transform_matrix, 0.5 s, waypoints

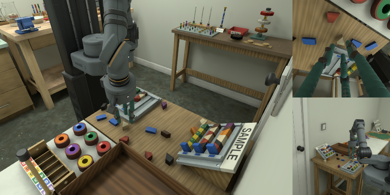R 425 -178 50, -14 15 -98, -34 -93 -10, 38. Base. Camera 829 -522 531, -52 61 -59, 76 64 -1
matrix: 0.928 -0.344 -0.144 0.425 -0.322 -0.934 0.154 -0.178 -0.187 -0.097 -0.978 0.050; gripper: 0.038
base: 0.000 0.000 0.000

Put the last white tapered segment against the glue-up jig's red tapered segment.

matrix: 0.932 -0.333 -0.145 0.424 -0.313 -0.939 0.143 -0.178 -0.184 -0.088 -0.979 0.027
